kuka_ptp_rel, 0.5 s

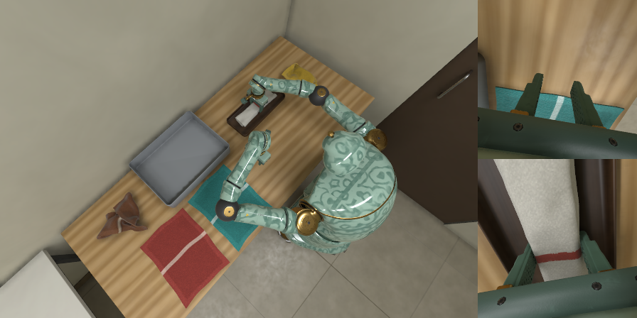R joints 123 5 -101 42 -112 109 -90, 723 -97 22, 0 -1 -100, 100 2 0, 55. L joints 133 41 -84 116 -113 126 -57, 489 160 121, -1 2 -100, -100 -1 1, 39. Torso joints 89. Base. Camera 273 464 1180, 25 -22 -94, -71 -70 -2

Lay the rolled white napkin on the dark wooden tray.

R: PTP_REL {A1 -0.40, A2 -1.00, A3 -0.23, A4 -2.29, A5 0.09, A6 -0.02, A7 -1.26}
R: GRIP(53.2)
